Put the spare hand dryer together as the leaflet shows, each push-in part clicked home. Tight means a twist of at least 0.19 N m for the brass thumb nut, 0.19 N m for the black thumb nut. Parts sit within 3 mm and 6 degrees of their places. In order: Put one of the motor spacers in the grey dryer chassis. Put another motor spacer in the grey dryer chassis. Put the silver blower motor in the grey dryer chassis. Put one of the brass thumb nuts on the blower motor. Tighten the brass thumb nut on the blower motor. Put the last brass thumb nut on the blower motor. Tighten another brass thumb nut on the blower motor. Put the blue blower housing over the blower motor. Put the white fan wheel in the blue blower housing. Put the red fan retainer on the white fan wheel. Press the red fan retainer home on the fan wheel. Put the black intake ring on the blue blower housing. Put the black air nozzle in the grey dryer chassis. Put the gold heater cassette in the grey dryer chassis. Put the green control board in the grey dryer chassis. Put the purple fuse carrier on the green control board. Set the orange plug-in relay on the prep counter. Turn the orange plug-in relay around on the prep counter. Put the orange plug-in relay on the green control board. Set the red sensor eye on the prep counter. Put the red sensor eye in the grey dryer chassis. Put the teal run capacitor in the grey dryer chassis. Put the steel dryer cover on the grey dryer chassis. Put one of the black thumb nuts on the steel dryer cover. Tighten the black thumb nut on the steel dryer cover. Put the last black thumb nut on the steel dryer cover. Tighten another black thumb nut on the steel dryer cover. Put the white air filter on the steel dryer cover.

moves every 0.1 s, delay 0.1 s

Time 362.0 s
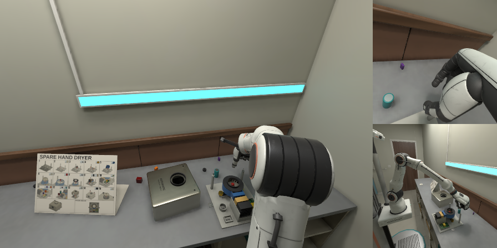C528 R572655426489598515553493584022t521536677i522597678m509562605r486557594l470555585e541546297

R492503525501512501500
R490503532502514501500
R488505538503516501500
R487506541503517501500
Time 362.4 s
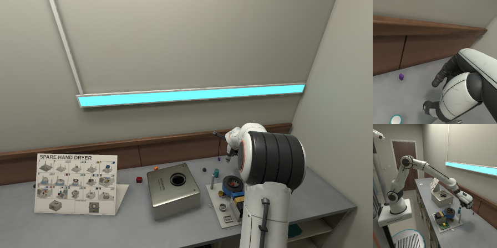C528 R568657439490598519569493572022t521536677i522597678m509562605r486557594l470555585e539551307

R486506543503518501500
R486508544503519502500
R487511543503519502500
R488521538503516502500
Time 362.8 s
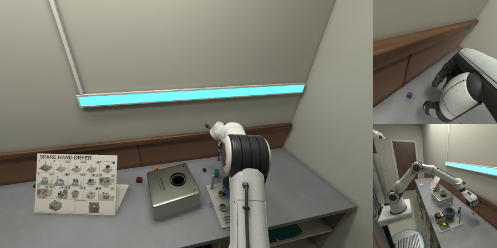C528 R563660459493597524586494551022t521536677i522597678m509562605r486557594l470555585e536562323

R490533529503512502500
R494537517502508501500
R498530506502504500500
R500518500
